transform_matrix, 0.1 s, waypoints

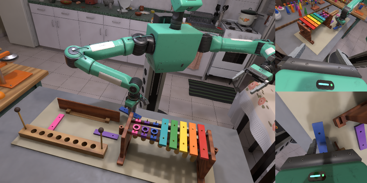R 359 -346 75, 0 0 -100, 66 -75 0, 31. L 544 186 358, 6 -81 -59, -100 -7 0, 110. Base. Camera 1070 -603 811, -75 29 -60, 29 95 10
right matrix: 0.750 0.661 -0.003 0.359 0.661 -0.750 -0.002 -0.346 -0.003 0.000 -1.000 0.075; gripper: 0.031
left matrix: 0.044 -0.997 0.057 0.544 -0.584 -0.072 -0.808 0.186 0.810 0.002 -0.586 0.358; gripper: 0.110
base: 0.000 0.000 0.000

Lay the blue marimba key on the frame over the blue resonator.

right matrix: 0.966 0.258 0.002 0.399 0.258 -0.966 -0.007 -0.343 0.000 0.007 -1.000 0.203; gripper: 0.024
left matrix: 0.044 -0.997 0.057 0.544 -0.585 -0.072 -0.808 0.187 0.810 0.002 -0.587 0.358
base: 0.000 0.000 0.001
